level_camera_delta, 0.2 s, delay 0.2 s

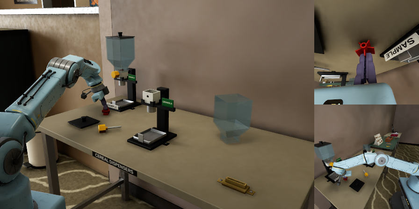R -258 436 1320, 34 94 -1, 4 0 100, 1. Base. Camera 1202, 0 31 95, 100 0 0

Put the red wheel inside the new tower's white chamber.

R502481498500495501499 B500500500
